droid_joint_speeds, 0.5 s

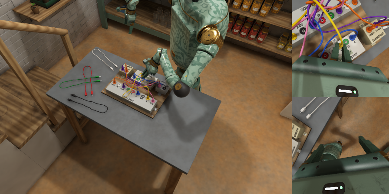R joints 93 76 -92 133 -134 97 -151, 386 -313 198, 21 -1 -98, -1 -100 1, 110. L joints 58 32 -89 128 57 -114 124, 402 86 87, 57 -4 -82, -8 -100 0, 11. Torso joints 363. Base. Camera 706 1003 1195, -19 -55 -81, -94 33 0

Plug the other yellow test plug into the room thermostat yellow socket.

[0.00, 0.00, 0.00, 0.00, 0.00, 0.00, 0.00, 0.00, -0.05, -0.01, -0.04, -0.07, -0.12, 0.10, -0.05, 1.00, 0.000, 0.000, 0.000, 0.000]
